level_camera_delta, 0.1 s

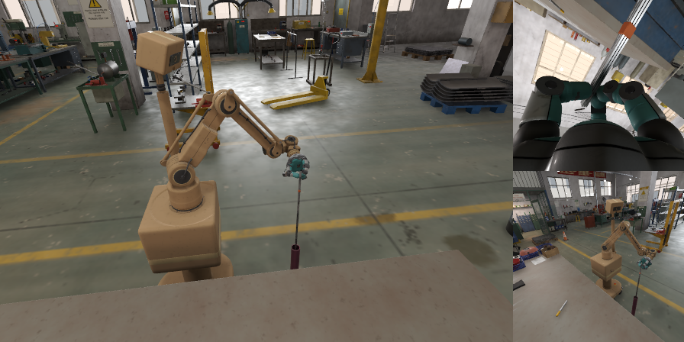R 185 661 1024, 15 27 -95, 99 1 16, 5, tips 0 -21 108, 8 5 108, -8 4 109. Camera 1668, -2 52 85, 100 3 0

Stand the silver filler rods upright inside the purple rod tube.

R500550500501500500495t500509494i488493484m512493483
